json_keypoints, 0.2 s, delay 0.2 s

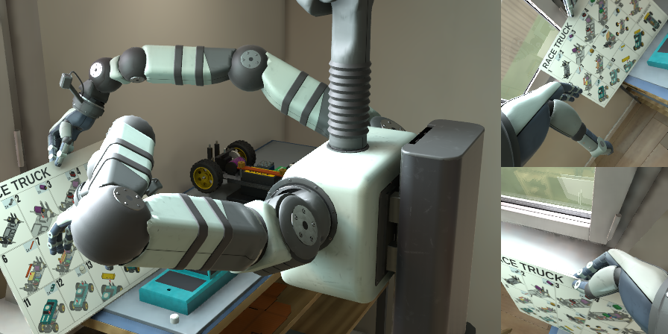R 647 59 274, -22 65 -73, 91 -13 -39, 0, tips 13 29 104, 19 39 105, 4 41 103, -9 37 47. L 403 257 213, 0 1 -100, -98 17 1, 81, tips 13 16 99, 17 -95 101, 4 -96 102, -11 -96 99. Base. Camera -376 1082 772, 46 -82 -35, -87 -49 -1
{"right": {"points": [673.7, -19.3, 360.9, 637.9, 60.2, 277.8, 656.1, 57.7, 270.0], "thumb": [12.5, 29.4, 103.8], "index": [18.6, 39.5, 104.6], "middle": [4.0, 40.8, 102.7], "ring": [-8.7, 36.5, 46.7]}, "left": {"points": [403.4, 256.4, 333.3, 353.4, 266.0, 213.5, 452.4, 248.5, 213.0], "thumb": [13.0, 16.2, 99.5], "index": [17.5, -95.1, 100.8], "middle": [3.6, -95.9, 101.8], "ring": [-10.5, -95.9, 98.8]}, "base": [0.0, 0.0, 0.000]}

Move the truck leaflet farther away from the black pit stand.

{"right": {"points": [684.7, -17.3, 349.3, 644.9, 62.1, 268.0, 662.9, 59.7, 259.3], "thumb": [12.7, 43.3, 98.8], "index": [16.8, 31.7, 101.8], "middle": [4.3, 36.6, 100.5], "ring": [-8.7, 36.5, 46.9]}, "left": {"points": [403.9, 256.8, 333.1, 353.7, 266.4, 213.4, 452.8, 248.9, 212.8], "thumb": [13.0, 16.4, 99.4], "index": [17.6, -95.5, 100.4], "middle": [3.4, -96.5, 101.3], "ring": [-10.5, -96.1, 99.4]}, "base": [-0.1, 0.1, 0.000]}
